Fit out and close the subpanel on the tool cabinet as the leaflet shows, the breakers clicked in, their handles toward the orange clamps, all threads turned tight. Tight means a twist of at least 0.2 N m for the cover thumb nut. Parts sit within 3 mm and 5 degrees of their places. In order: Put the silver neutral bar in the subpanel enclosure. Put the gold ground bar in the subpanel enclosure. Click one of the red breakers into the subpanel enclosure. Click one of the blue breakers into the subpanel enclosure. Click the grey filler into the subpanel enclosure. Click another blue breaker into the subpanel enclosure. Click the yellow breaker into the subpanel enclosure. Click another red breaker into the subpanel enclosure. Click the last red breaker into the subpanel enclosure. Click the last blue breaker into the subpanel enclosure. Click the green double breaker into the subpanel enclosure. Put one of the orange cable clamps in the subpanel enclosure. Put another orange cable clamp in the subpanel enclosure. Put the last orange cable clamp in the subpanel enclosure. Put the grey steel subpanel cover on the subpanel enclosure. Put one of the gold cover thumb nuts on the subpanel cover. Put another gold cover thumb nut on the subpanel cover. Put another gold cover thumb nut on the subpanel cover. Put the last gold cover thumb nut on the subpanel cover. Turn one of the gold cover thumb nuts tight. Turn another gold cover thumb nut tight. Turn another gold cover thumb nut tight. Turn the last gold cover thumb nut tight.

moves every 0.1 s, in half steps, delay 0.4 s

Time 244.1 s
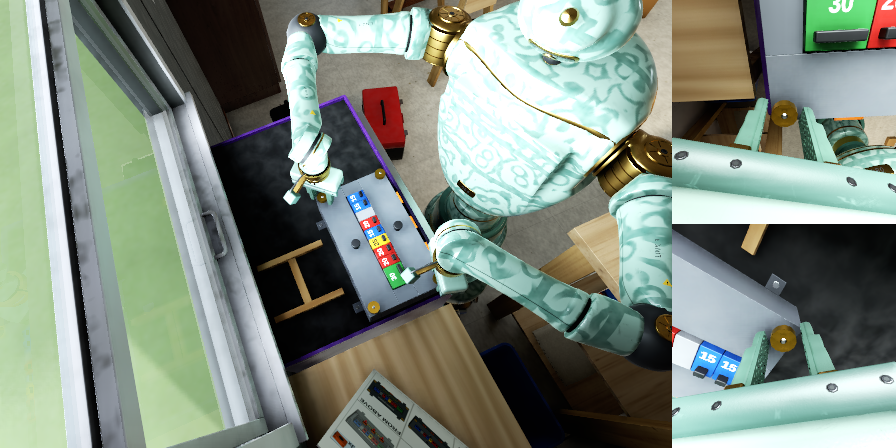C565 R476708361500600500407500537036e473647432 L541707306500600500488500599036e602647268

R500498500500380500500 L501500502499380498500
R502498499500380500500 L500500500499380498500
R500500500500380500500 L500498500497380500500
R501498502500378500500 L501498502499378498500
R501498502501378502500 L501500502499380498500
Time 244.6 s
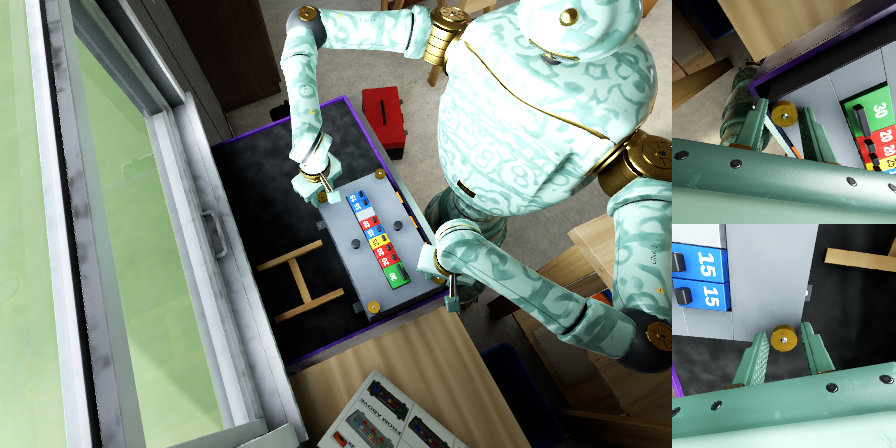C565 R476708361500600500427500432036e473643432 L541707306500600500405499531036e602653267

R503498500501388502464 L500500500499388498464
R500500500500430500500 L500500500498428501500
R500498500500474500500
L500500500500496500500
R500498500500508500500 L501500502502510499500
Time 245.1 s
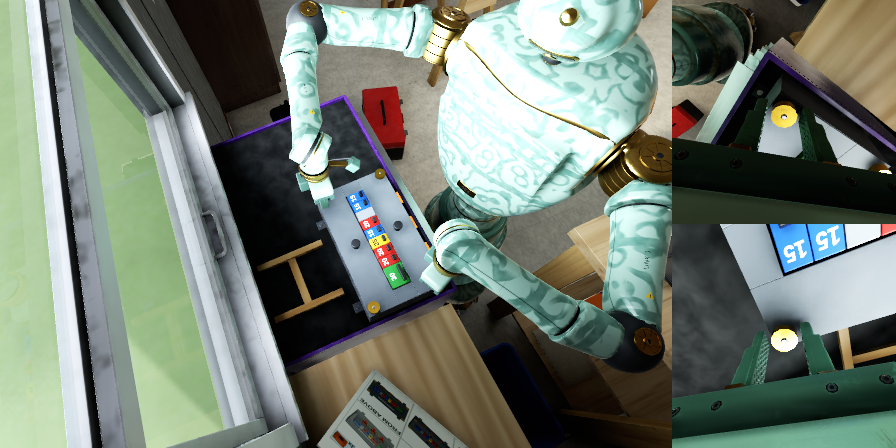C565 R476708361500600500540500408034e474640432 L541707306500600500438500421036e602661268

R500498500500550500500 L500500500500552500500
R500498500500596500500e499502506 L500500500500596500500
R500498500500618500500 L501500502501616502500
R500498500500620500500 L501500502503620500500
R500498500500620500500 L501500502502620499500
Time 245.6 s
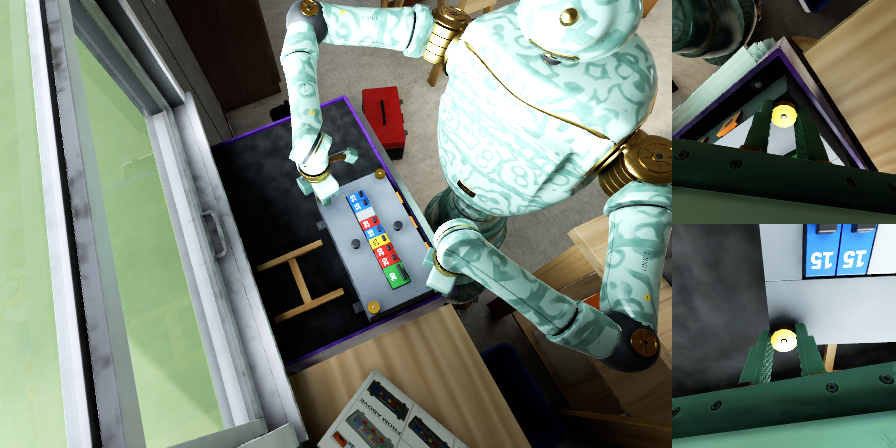C565 R476708361500600500553500415026e474639431 L541707306500600500450500413024e602663268

R500498500500622500500 L501500502502622499500
R500498500500622500500 L503500500503622500500
R500498500500622500500 L503500500503622500500
R500498500500622500500 L503500500503620500500
R500498500500622500500 L503500500501620502500
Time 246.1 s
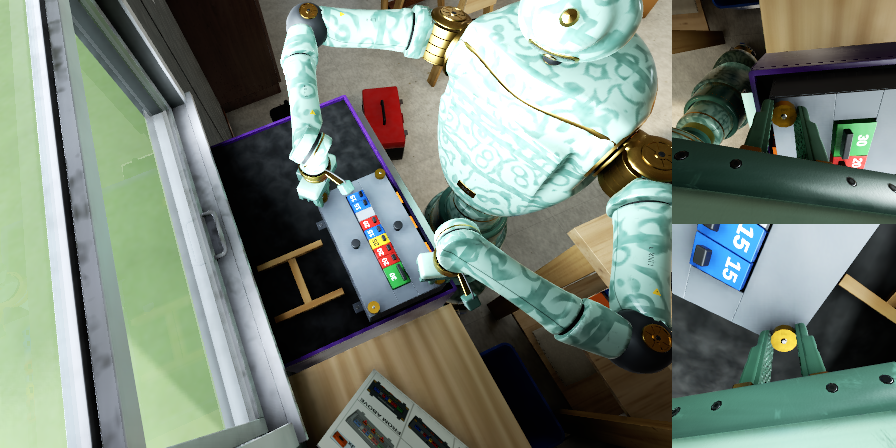C565 R476708361500600501450500413026e474641432 L541707306500600500400500502024e602656268

R500498500500620500500 L503500500501622502500
R500498500500620500500 L503498500503622500500
R500498500500622500500 L503498500502620499500
R500498500500622500500 L503498500503620500500
R500498500500622500500 L503498500503622500500
